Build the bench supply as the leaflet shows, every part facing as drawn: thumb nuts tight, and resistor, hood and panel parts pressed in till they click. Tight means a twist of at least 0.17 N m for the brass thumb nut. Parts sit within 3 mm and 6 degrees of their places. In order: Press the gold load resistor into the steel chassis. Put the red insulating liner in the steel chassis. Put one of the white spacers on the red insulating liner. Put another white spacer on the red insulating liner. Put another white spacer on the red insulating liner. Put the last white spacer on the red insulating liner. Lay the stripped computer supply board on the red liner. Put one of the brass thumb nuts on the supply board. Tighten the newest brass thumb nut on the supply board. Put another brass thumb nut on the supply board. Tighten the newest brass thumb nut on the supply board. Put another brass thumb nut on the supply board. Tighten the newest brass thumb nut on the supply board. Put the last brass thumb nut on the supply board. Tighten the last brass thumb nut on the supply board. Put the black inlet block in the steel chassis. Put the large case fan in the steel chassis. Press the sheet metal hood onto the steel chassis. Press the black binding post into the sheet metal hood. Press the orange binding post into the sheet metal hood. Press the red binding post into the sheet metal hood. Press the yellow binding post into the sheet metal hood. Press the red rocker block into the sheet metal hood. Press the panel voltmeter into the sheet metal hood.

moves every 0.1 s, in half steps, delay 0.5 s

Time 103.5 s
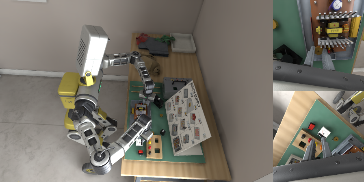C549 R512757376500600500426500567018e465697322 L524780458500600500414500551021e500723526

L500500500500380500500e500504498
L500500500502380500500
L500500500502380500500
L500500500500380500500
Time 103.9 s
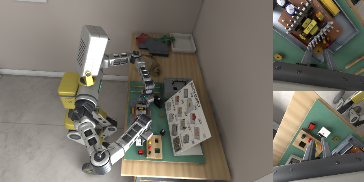C549 R512757376500600500426500567018e465697322 L524780458499600500441500581028e500723526

L500500500500396498489
L500500500500478500500
L500500500500568500500e502488500
L500500500500612500500
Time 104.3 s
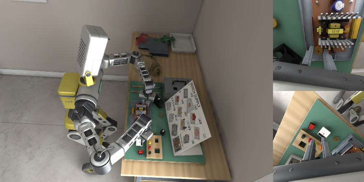C549 R512757376500600500426500567018e465697322 L524780458499600500400499506028e500725526

L500500500500620500494
L500500500500620500500
L500500500500620500500
L500500500500620500500e502488498
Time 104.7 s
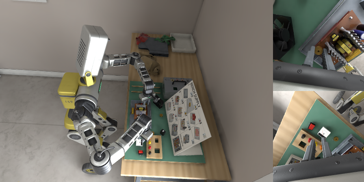C549 R512757376500600500426500567018e465697322 L524780458500600500406500466022e500725526

L500500500500604500510
L500500500500522500507
L500500500500432500500
L500500500500388500500
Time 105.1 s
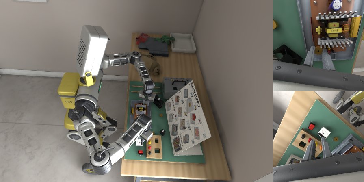C549 R512757376500600500426500567018e465697322 L524780458500600500414500551022e500724526

L500500500500380500500e500504498
L500500500500380500500
L500500500500380500500
L500500500500380500500
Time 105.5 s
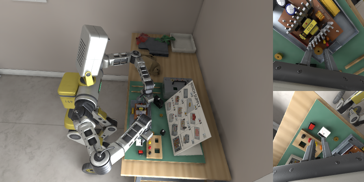C549 R512757376500600500426500567018e465697322 L524780458500600500441500581029e500723526

L500500500500396500488e500504498
L500500500500478500500
L500500500500568500500
L500500500500612500500
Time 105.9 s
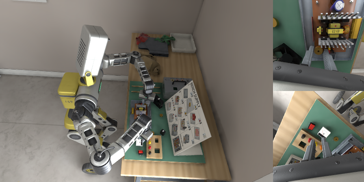C549 R512757376500600500426500567018e465697322 L524780458500600500400500505029e500725526

L500500500500620500500
L500500500500620500494
L500500500500622500500e502486500
L500500500500622500500
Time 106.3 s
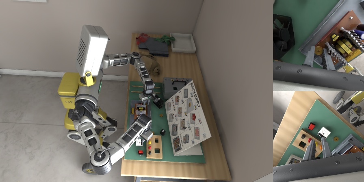C549 R512757376500600500426500567018e465697322 L524780458500600500406500466022e500725526

L500500500500604500510
L500500500500520500506
L500500500500432500500
L500500500500388500500e500504498
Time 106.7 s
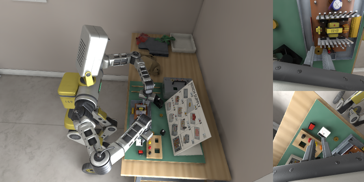C549 R512757376500600500426500567018e465697322 L524781458500600500414500551022e500723526

L500500500500380500500
L500500500500380500500
L500500500500380500500
L500500500500380500500e500504498
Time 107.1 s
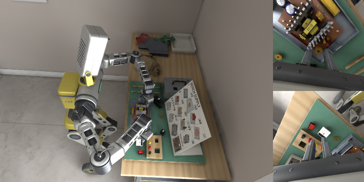C549 R512757376500600500426500567018e465697322 L524781458500600500441500581028e500723526

L500500500500396500489
L500500500500478500500
L500500500500568502500
L500500500500612500500
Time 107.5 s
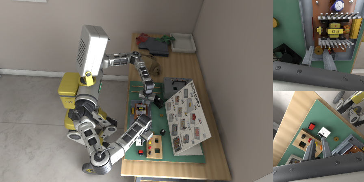C549 R512757376500600500426500567018e465697322 L524781458500600500400500506028e499725527

L500500500500620500500
L500500500500620500494e502486500
L500500500500620500500
L500500500500620500500
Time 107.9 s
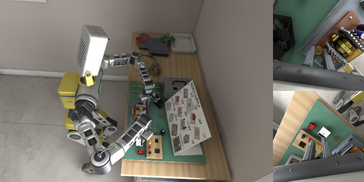C549 R512757376500600500426500567018e465697322 L524780458500600500406500466022e499725526

L500500500500606500510
L500500500500526500506
L500500500500440500500e500502500
L500500500500398500500
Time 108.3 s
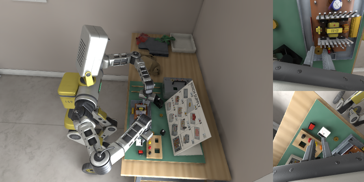C549 R512757376500600500426500567018e465697322 L524780458500600500414500551022e500723526

L500500500500390500500
L500500500500388500500e500504498
L500500500502388500500
L500500500500388500500
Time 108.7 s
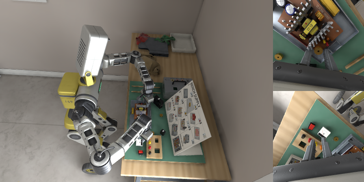C549 R512757376500600500426500567018e465697322 L524780458500600500442500582028e500723526

L500500500500396500500
L500500500500434500500
hold
hold
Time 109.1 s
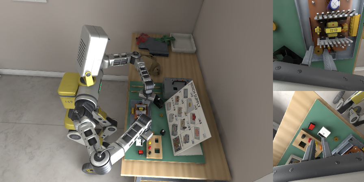C549 R512757376500600500426500567018e465698322 L524780458500600500401500514028e500724526

hold
L500500500500542500472
L500500500500584500500e502488500
L500500500500602500500
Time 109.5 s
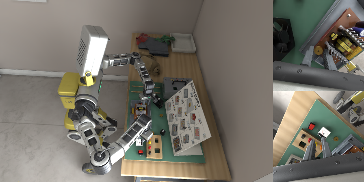C549 R512757376500600500426500567018e465697322 L524781458500600500410500455028e499726526

L500500500500602500500
L500500500500602500500
L500500500500598500500
L500500500500500500500
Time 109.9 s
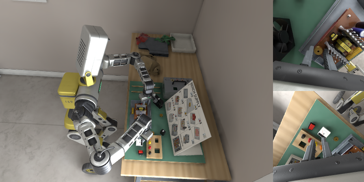C549 R512757376500600500426500567018e465697322 L524781458500600500403500475023e500725526

hold
hold
hold
hold
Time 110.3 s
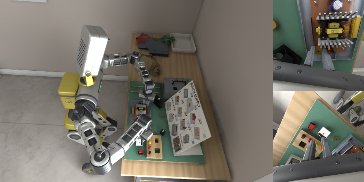C549 R512757376500600500426500567018e465697322 L524781458500600500412500547021e500724526

L500500500500504500500
L500500500500534500500
L500500500500570500500
L500500500500586500500e502488500
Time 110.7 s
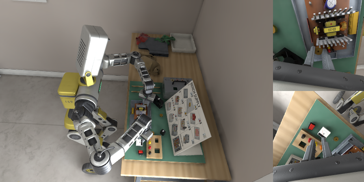C549 R512757376500600500426500567018e465697322 L524781458500600500408500540021e500724526

L500500500500582500500
L500500500500554500500
hold
hold
L500500500500504500500
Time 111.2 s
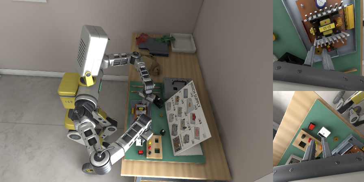C549 R512757376500600500426500567018e465698322 L524781458500600500425500567021e500723526

hold
hold
L500500500500502500510
L500500500500502500506
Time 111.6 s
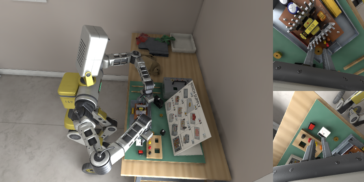C549 R512757376500600500426500567018e465698322 L524781458500600500449500586022e500723526

hold
hold
L500498500
L500486500
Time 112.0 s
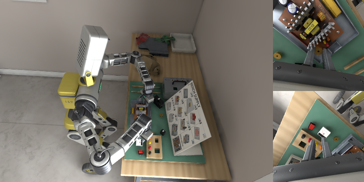C549 R512757376500600500426500567018e465698322 L524781458500600500450500586022e500723526

L500468500
L502440500
L504416498500496500503
L517406488500482500500
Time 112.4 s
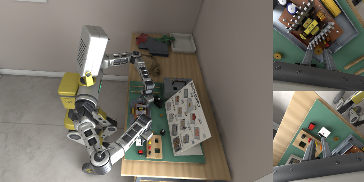C549 R512757376500600500426500567018e465698322 L524780458500600500450500587028e500723526

L534416475500466500500
L550452464500450500500e517466451
L560490459500438500505
L564516456500434500500
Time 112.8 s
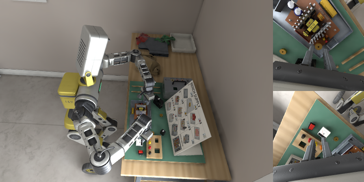C549 R512757376500600500426500567018e465698322 L524768458500600500449500586031e500717526

L564532456500434500500
L566548456500434500500
L564562458500436498504
L551576467500448498500
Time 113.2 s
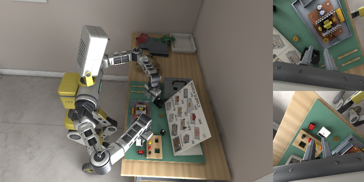C549 R512757376500600500426500567018e465698322 L534757451500600500423500564036e504711517

L534582475500464498500
L519568488500480498500
L509546495
L502524500
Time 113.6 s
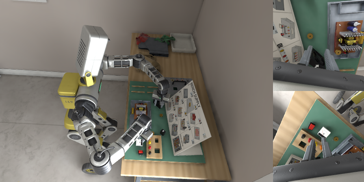C549 R512757376500600500426500567018e465698322 L548766442499600500402499520040e507715501

hold
hold
L500500500
L500502500
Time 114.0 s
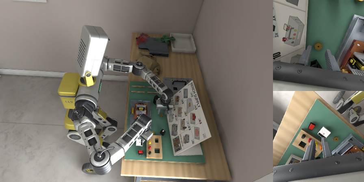C549 R512757376500600500426500567018e465698322 L553780439499600500400499502040e506722493

L500510500
L498518500e500502498
L498522500
L500518498
L500512500
